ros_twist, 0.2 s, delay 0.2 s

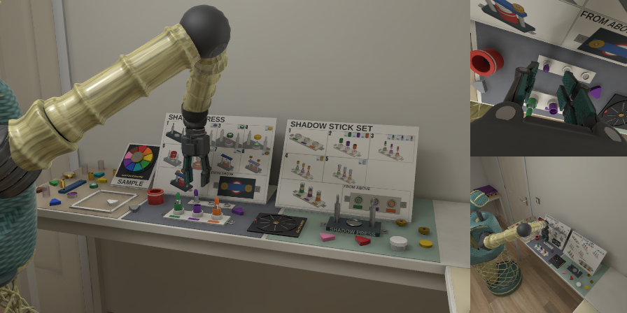R 691 -120 89, -1 0 -100, 45 -89 0, 46. Base. Camera -272 -1293 584, 67 69 -27, 71 -70 -1

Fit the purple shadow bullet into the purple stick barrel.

twist: {linear: {x: 0.000, y: 0.002, z: -0.003}, angular: {x: 0.00, y: 0.00, z: 0.00}}
gripper: {position: 0.046}
cmd_vel: {linear: {x: 0.000, y: 0.000}, angular: {z: 0.00}}
